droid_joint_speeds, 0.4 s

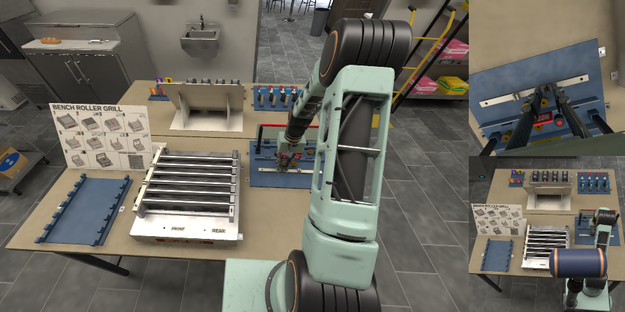R joints 6 43 0 104 0 33 -7, 516 -53 44, 0 0 -100, 0 100 0, 27. Torso joints 441. Base. Head 3 50. Camera -3 139 715, 64 3 -76, 5 -100 0

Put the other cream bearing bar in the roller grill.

[0.00, 0.04, 0.00, 0.00, 0.00, -0.04, 0.01, 0.81, 0.000, 0.000, 0.000, 0.000, 0.00, 0.00]
